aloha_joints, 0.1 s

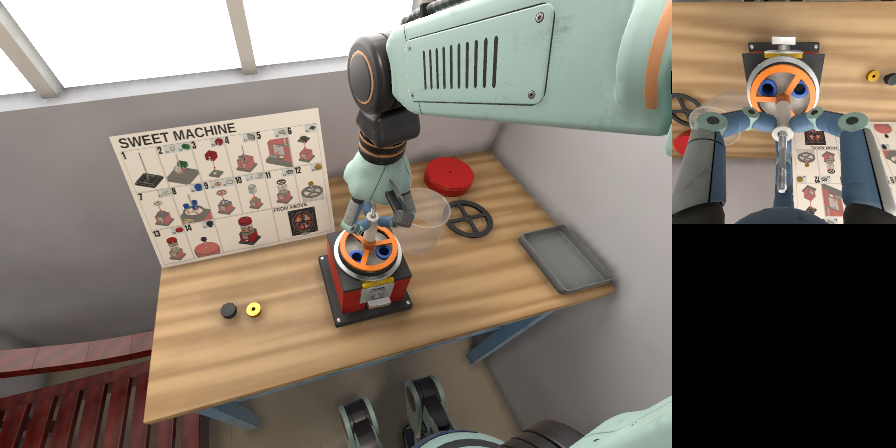R joints -8 -9 113 -2 64 -49, 348 44 224, 0 0 -100, 53 85 0, 16, tips 0 -18 132, 14 8 132, -14 7 132. Torso joints 117. Base. Camera 63 189 619, 59 -17 -79, -28 -96 0
[-0.140, -0.158, 1.976, -0.038, 1.114, -0.860, 0.12, 0.000, -0.018, 0.132, 0.014, 0.008, 0.132, -0.014, 0.007, 0.132, 0.117, 0.000, 0.000, 0.000]

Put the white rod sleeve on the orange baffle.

[-0.140, -0.153, 1.987, -0.038, 1.096, -0.859, 0.01, 0.000, -0.013, 0.129, 0.008, 0.005, 0.128, -0.009, 0.004, 0.129, 0.117, 0.000, 0.000, 0.000]
